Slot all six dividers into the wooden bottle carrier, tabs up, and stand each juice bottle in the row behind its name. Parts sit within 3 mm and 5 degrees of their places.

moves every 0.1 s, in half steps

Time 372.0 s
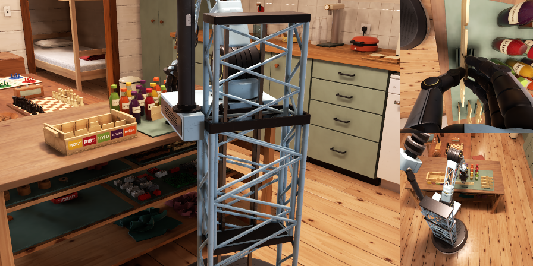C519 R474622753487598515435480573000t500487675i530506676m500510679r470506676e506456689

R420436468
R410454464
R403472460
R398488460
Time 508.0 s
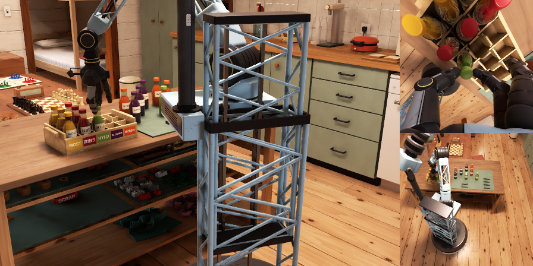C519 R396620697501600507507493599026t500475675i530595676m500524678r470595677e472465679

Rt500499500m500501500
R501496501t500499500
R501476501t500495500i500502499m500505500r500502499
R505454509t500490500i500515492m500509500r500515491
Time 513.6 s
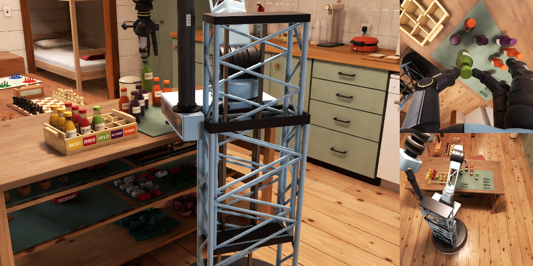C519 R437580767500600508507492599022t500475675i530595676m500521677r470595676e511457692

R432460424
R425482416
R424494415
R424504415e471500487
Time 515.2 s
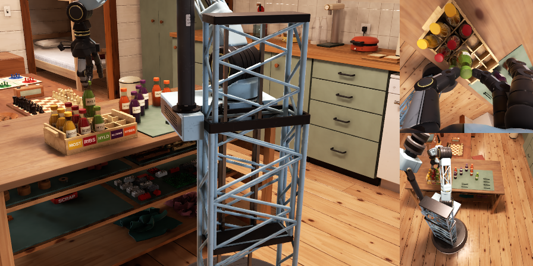C519 R385597708501600507506493600022t500475675i530595676m500521677r470595676e479462682

hold
R501498499
hold
R501500501
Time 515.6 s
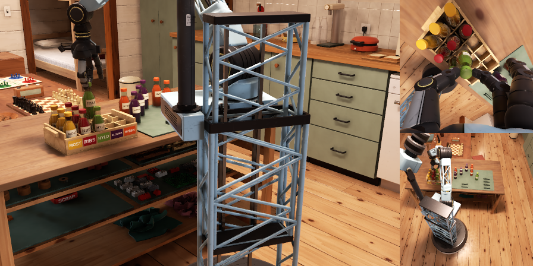C519 R385598708500600507506493600022t500475675i530595676m500521677r470595676e478463683

R500508503
R499520501
R497534500
R500546500
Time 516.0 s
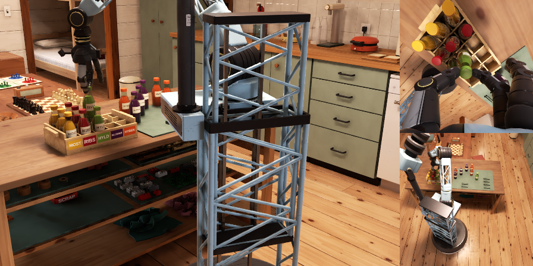C519 R385603709500600507506493600022t500475675i530595676m500521677r470595676e476465684

R500550500
R501552501
R500548500m500478491
R501542499
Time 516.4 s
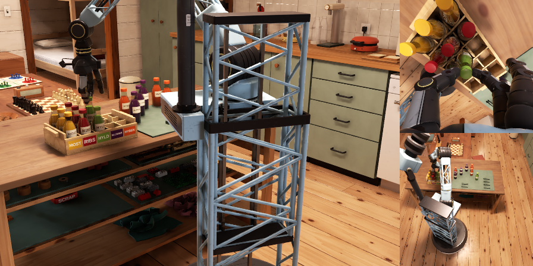C519 R385613709500600507506493600023t500475675i530595676m500521677r470595676e471469687

R501532499
R501522501e491512511
R501512501
R501506501
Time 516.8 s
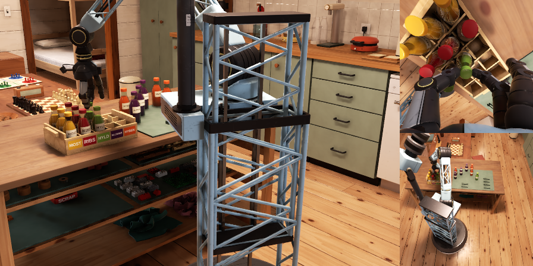C519 R385619709500600507506493600023t500475675i530595676m500521677r470595676e469471689

R501502499
R501500499
hold
hold
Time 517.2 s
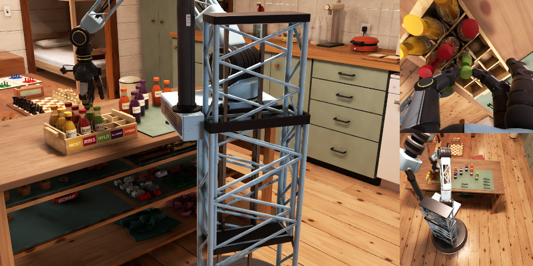C519 R385619709500600507506493600023t500475675i530595676m500521677r470595676e469472689

hold
R500504500t500512496m500483494
R500508500t500504499m500494498
R500508500t500499500m500501500
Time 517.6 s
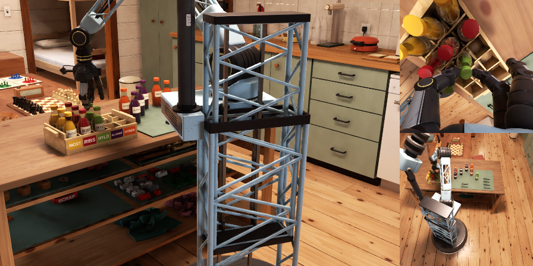C519 R385620709500600507506493600024t500475675i530595676m500522677r470595676e469472689

R501506501
Rt500499500
R501498501t500499500m500501500
R503476500t500497500m500503500
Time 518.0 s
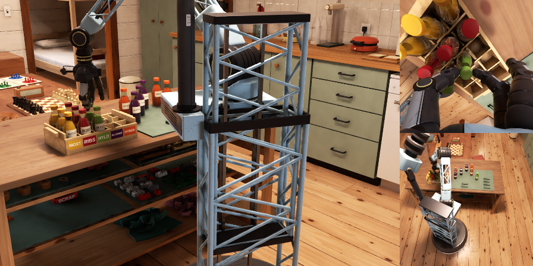C519 R385620709500600507506493600028t500473675i530595676m500523677r470595676e468472689

R507454507t500492500i500510495m500508500r500510495
R529444530t500487500i500519489m500511500r500519489
R554454554t500487500i500520488m500512500r500520488
R572474572t500493500i500519487r500519487
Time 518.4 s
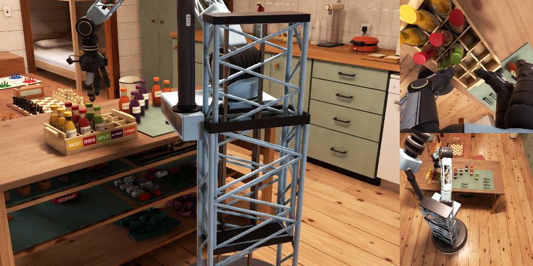C519 R392610716500600507506493600050t500461675i530613666m500534678r470613666e476467688

R579490580i500513491e556488527
R582500585i500509493r500509493e554494531
R583500587e552496528
R583498584e549496525
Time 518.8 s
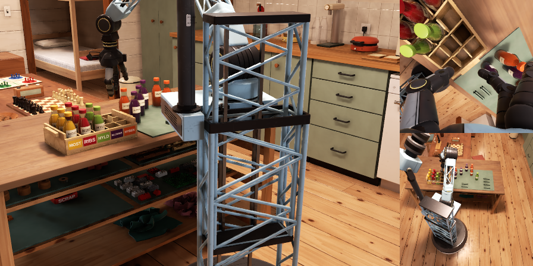C519 R409610734500600507506493600054t500460675i530624658m500537678r470623658e488465693

R583498584i500501499e549496525
R582498585r500501499e547498527
R582500585501502499500e547502527
R583498584
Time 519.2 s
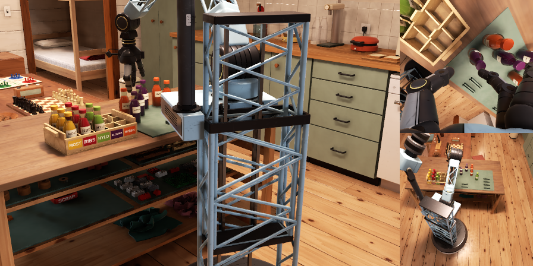C519 R424609749500600507506493600054t500460675i530624657m500537678r470624657e498464699

R583500584
R583498584
R582500585
R582498585
